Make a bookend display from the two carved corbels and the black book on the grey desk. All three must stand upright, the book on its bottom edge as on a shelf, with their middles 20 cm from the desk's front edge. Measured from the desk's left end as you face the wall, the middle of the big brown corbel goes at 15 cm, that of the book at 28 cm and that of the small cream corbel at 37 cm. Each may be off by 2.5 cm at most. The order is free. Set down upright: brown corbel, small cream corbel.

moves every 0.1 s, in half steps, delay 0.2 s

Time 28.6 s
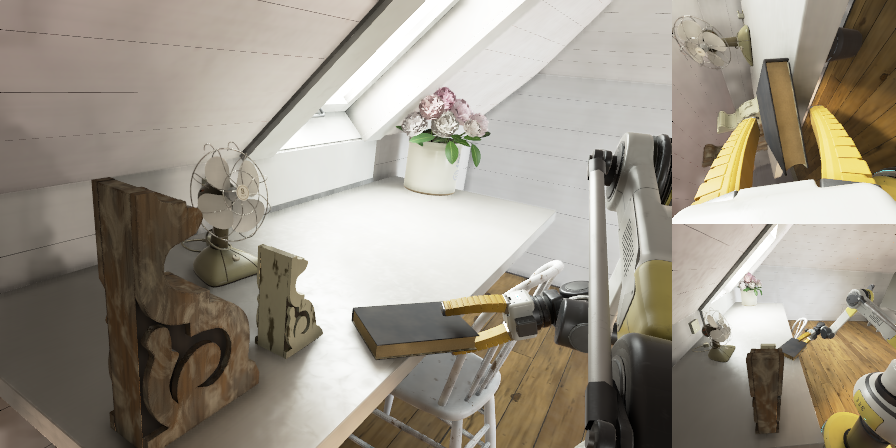C518 R565621465405532504533594510076e602525400

R492468498500500500481
R492458498
R491452496500500500491
R489454496
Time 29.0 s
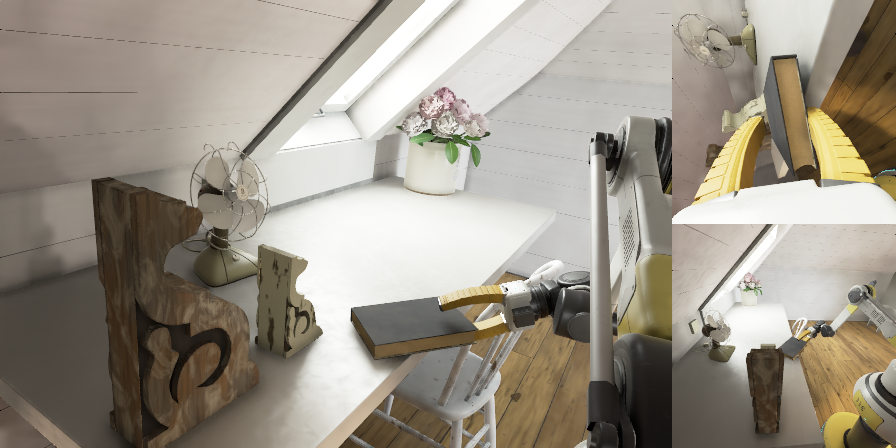C518 R563616465406533505533594510058e600520399

R488464497
R492478498
hold
hold
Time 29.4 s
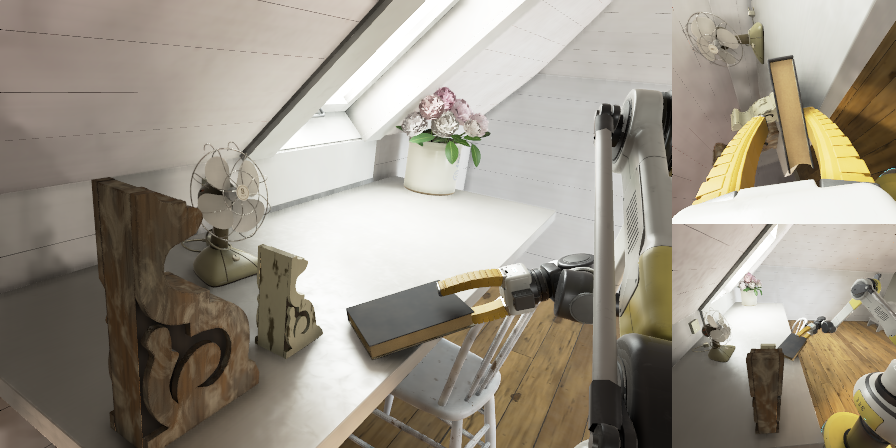C518 R561606464406533505533594509051e597512396

R500500500500500500460
R500500500500500500460
R498498500500500500460
hold
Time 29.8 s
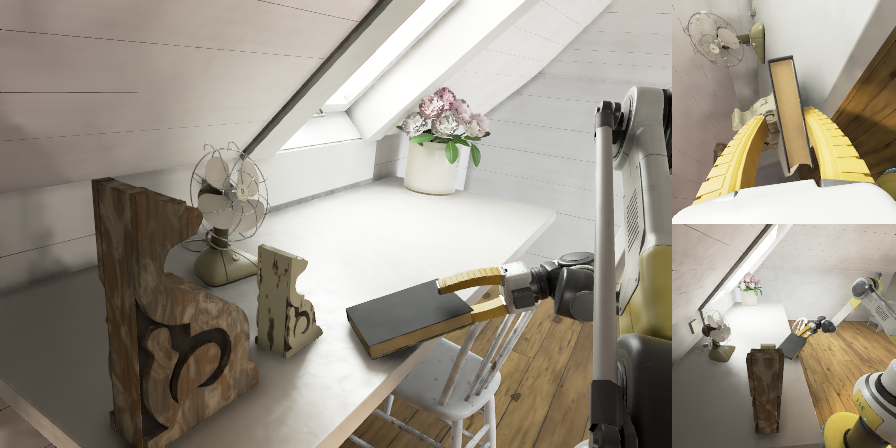C518 R561606464406533505533594509051e597511395

R500498500500498500460
hold
R500500500
hold
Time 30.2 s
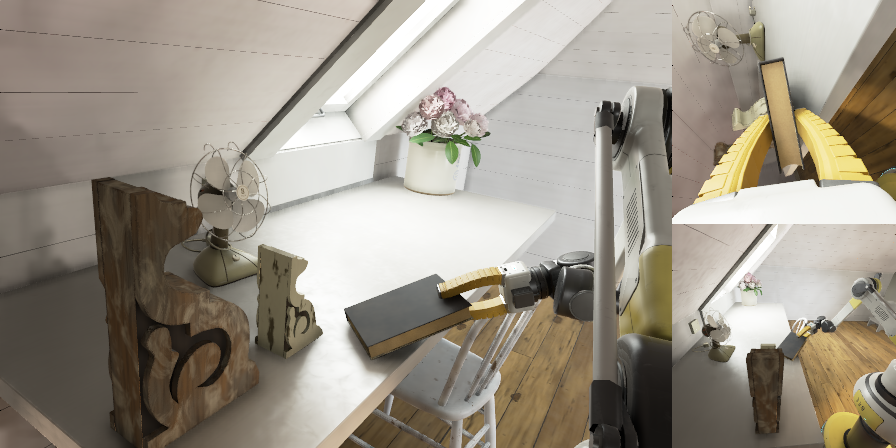C518 R560606464406533504533594509029e597511395

hold
R493488492503498497500
R486474487504494491500
R476456477506490483500
R469446471507486479500
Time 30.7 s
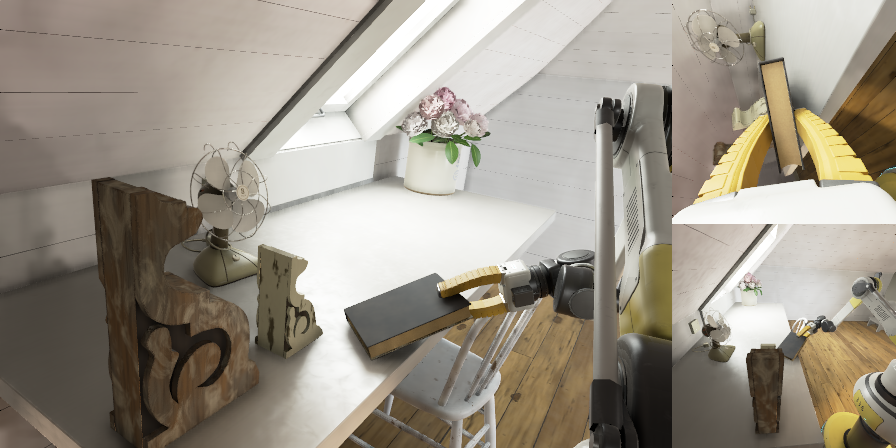C518 R560604463406534504535593511029e597510395

R463440463509484475500
R453442459510482473500
R450448457512482474500
R448454458513482476500
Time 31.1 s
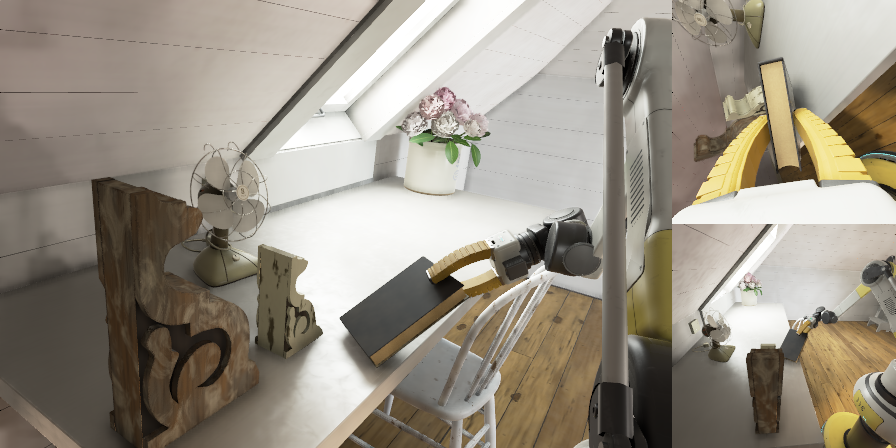C518 R553594457414551497550584521030e589494386

R444458455515482477500
R442464455515482477500
R445466453515482477500
R445468453517482479500
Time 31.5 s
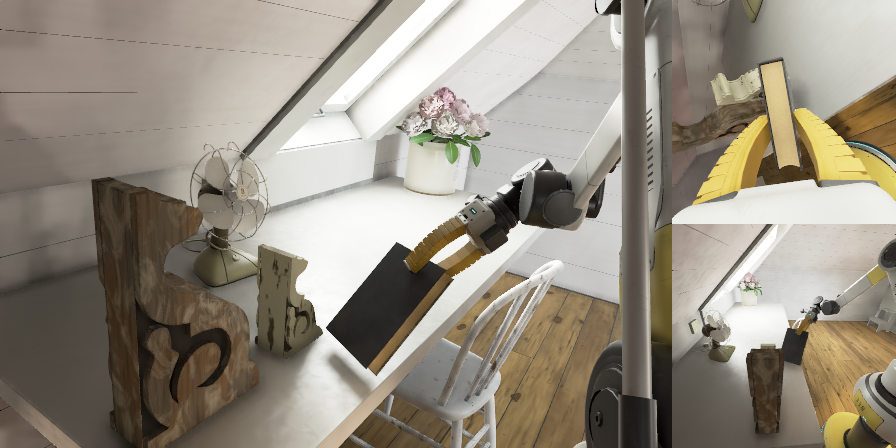C518 R541585448428569493562569537030e577478371

R443472451517482479500
R443476451517482479500
R441476449519482479500
R444478445521482480500
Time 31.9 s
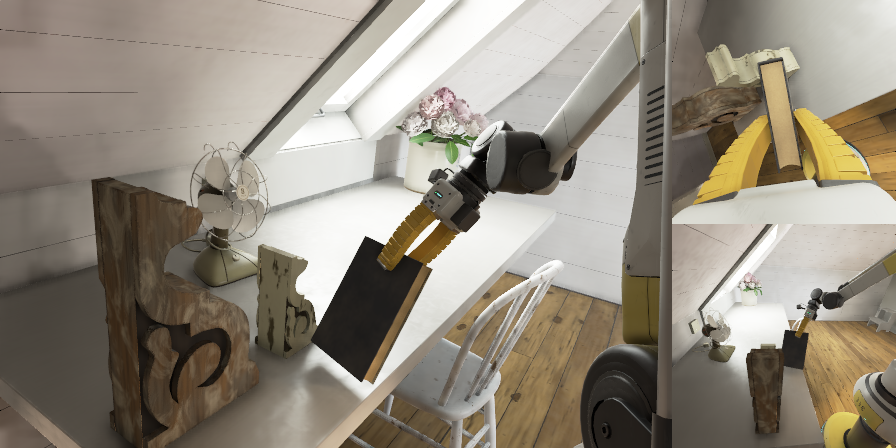C518 R529579437444583494568550554029e568468354

R445482443523482480500
R447486442523482480500
R449488442522482482500
R451490440522482484500
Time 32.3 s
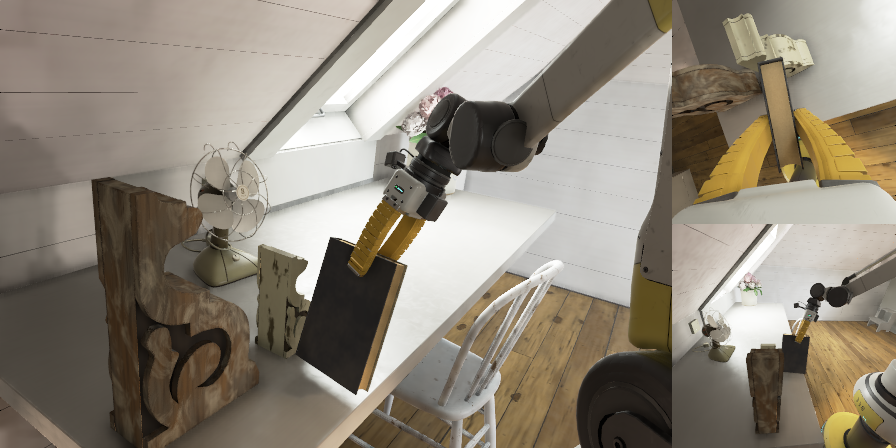C518 R518576427458591500567531568029e564463336

R457494444519484486500
R464496447517486487500
R475496462514490491500
R485496474509492496500
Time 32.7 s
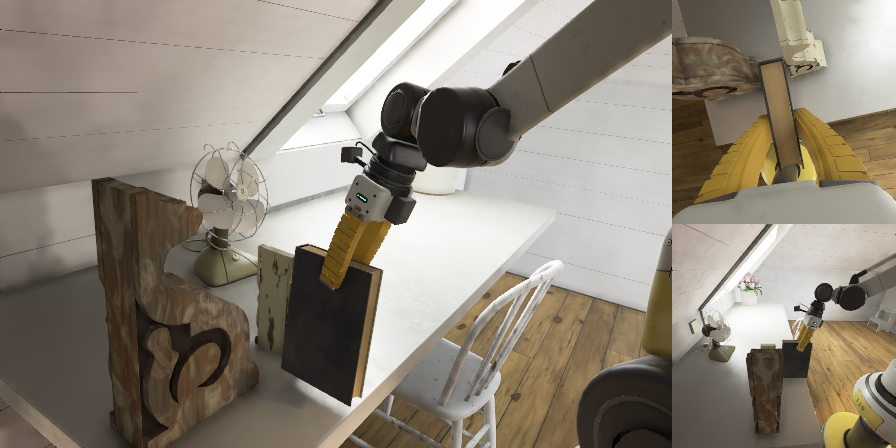C518 R506575413472595513560507580029e566461322

R490498488
hold
hold
hold
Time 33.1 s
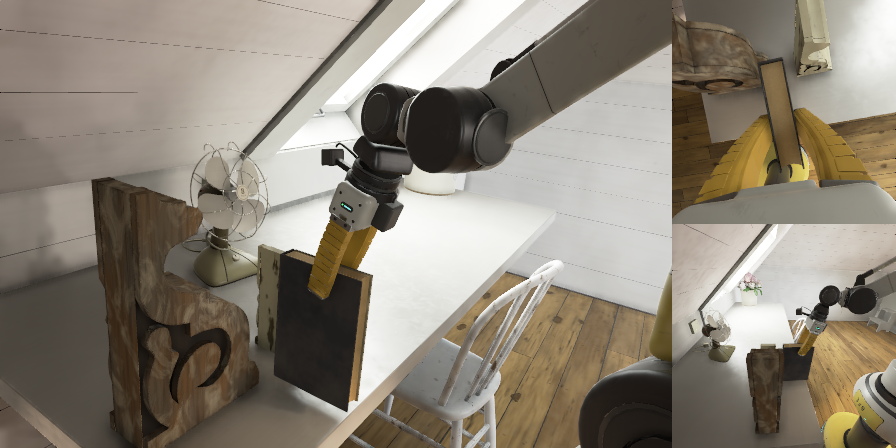C518 R503575409474595517556500583029e569461317

R488496510502502500500
R471494520
R455496529500502498500
R447498536
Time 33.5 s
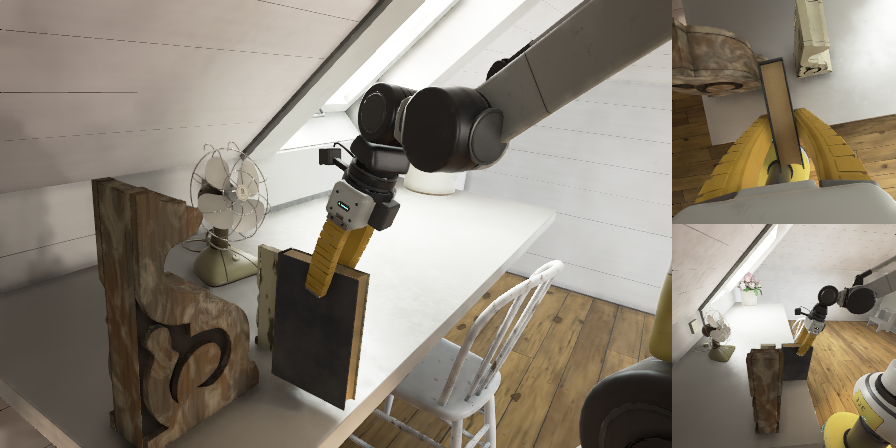C518 R501575410475595518557500582029e568461318

R445500539
R443500539502500502500
R441500538
R445502537
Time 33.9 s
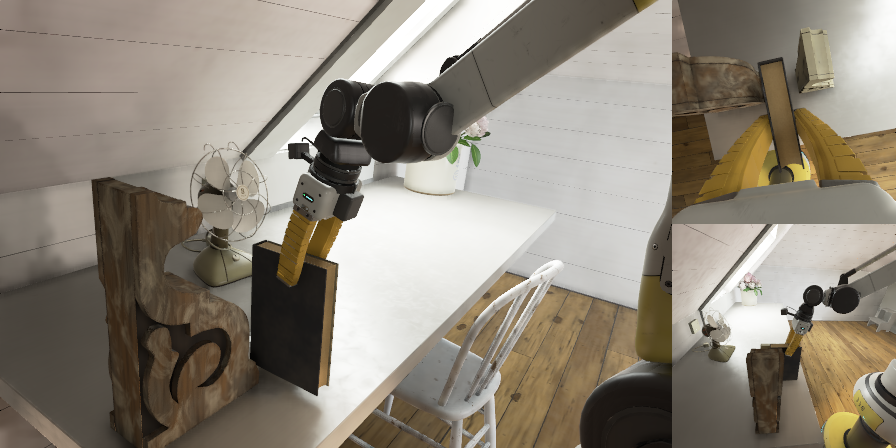C518 R490575418476595518557499582029e561462328

R452506533
R460510526
R474512515
R491516506500500500518
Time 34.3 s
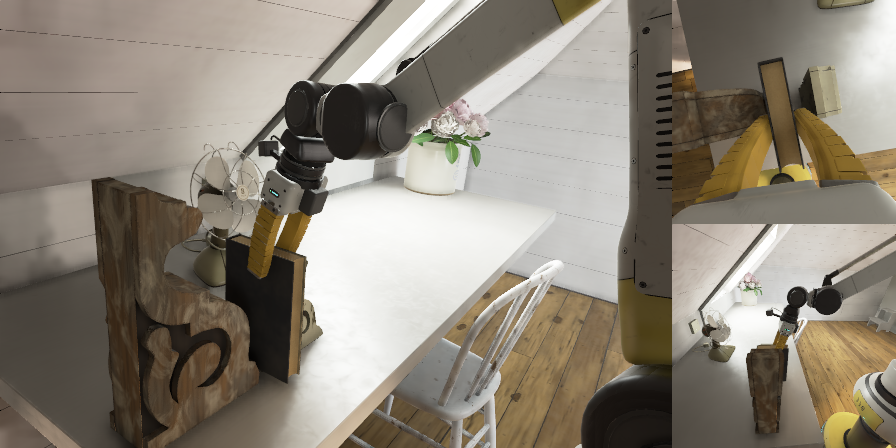C518 R479577426476595518557499582029e553464337

R502510500
hold
R500502500
hold
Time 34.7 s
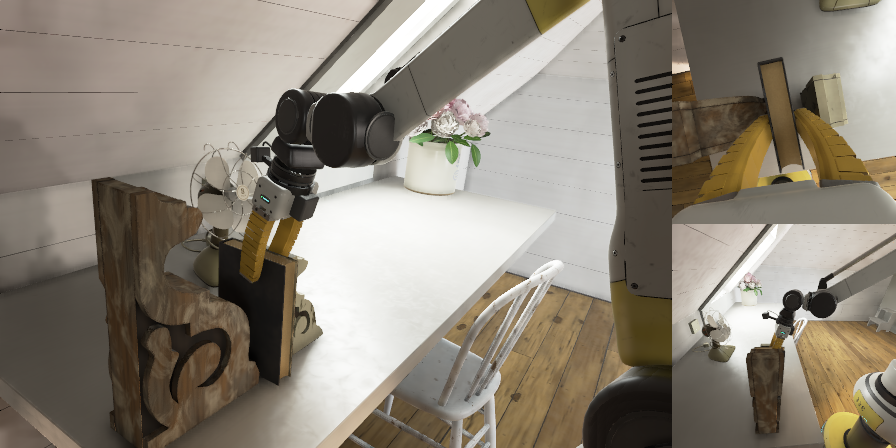C518 R476579427475595518557499582029e550465341

hold
hold
hold
R505484497
R509468494
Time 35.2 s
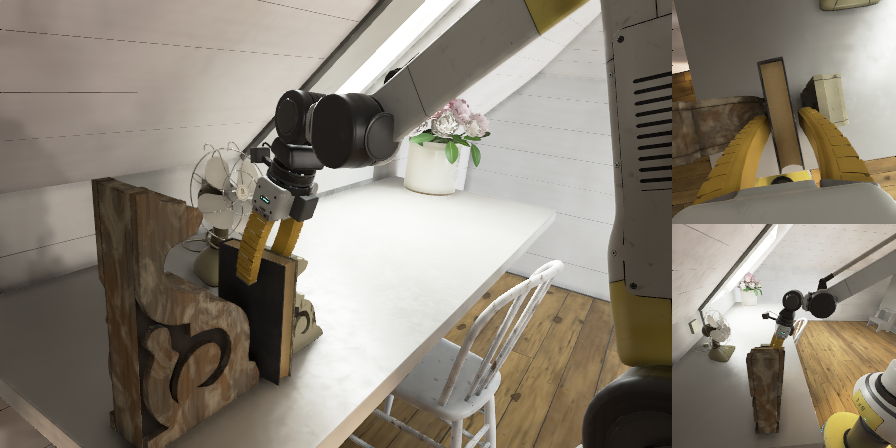C518 R476580427475595518557499582044e550466341

R514456491
R517450489500500500520
R522440484
R529432478500500500540
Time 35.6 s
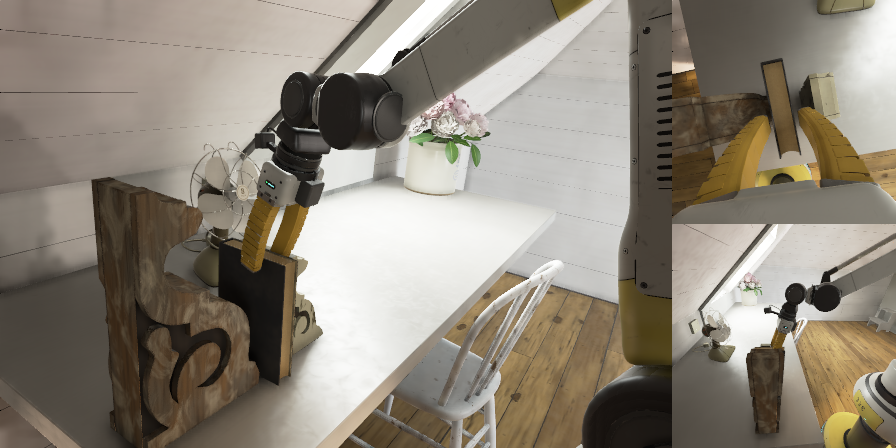C518 R478573426476595518557499582044e553464337

R536432475502500500540
R538436475502500500540
R531450480500500500528
R519468488
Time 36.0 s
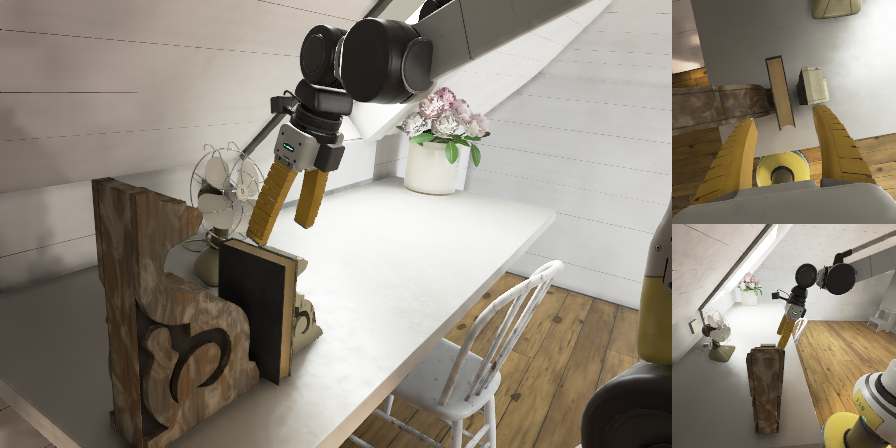C518 R485558421476595518557499582090e561461327

R509484494
hold
hold
hold
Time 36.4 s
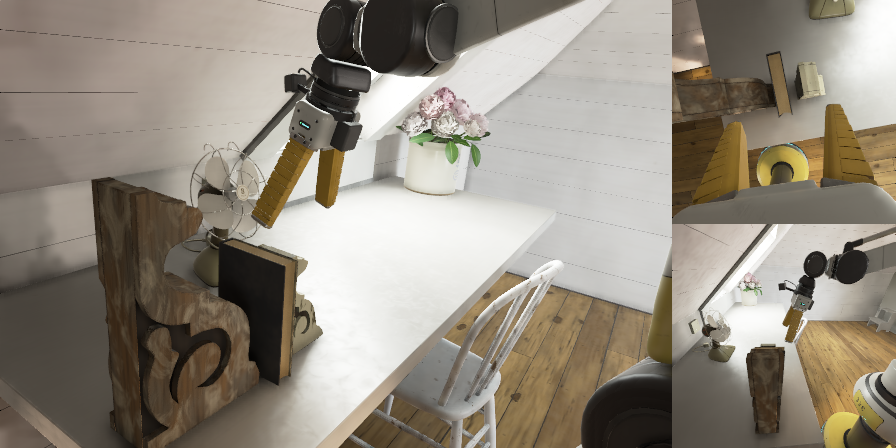C518 R489552419476595518557499582111e566461320

hold
hold
hold
hold
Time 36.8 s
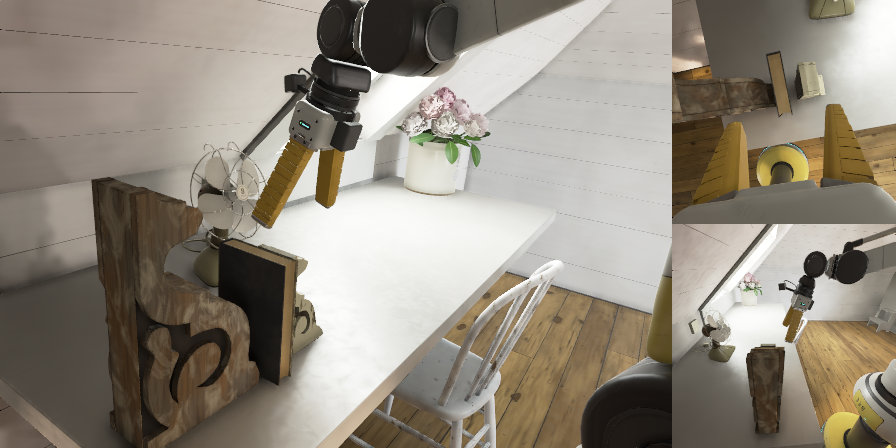C518 R489552419476595518557499582111e566461320

hold
hold
hold
hold
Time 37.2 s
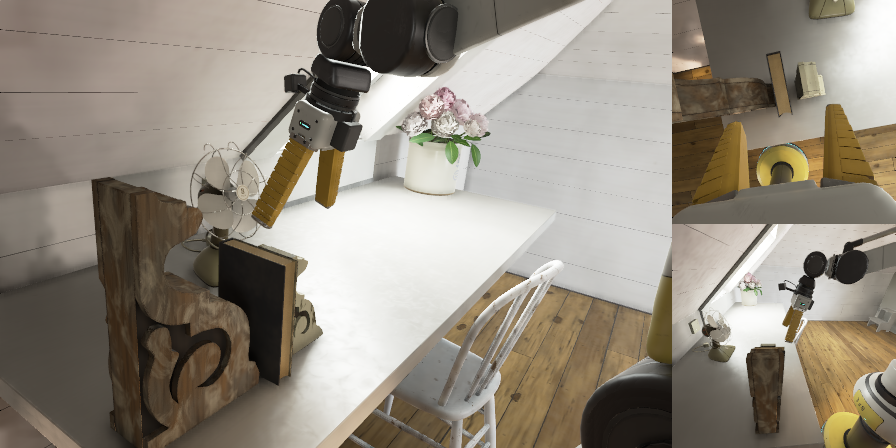C518 R489552419476595518557499582111e566461320

done
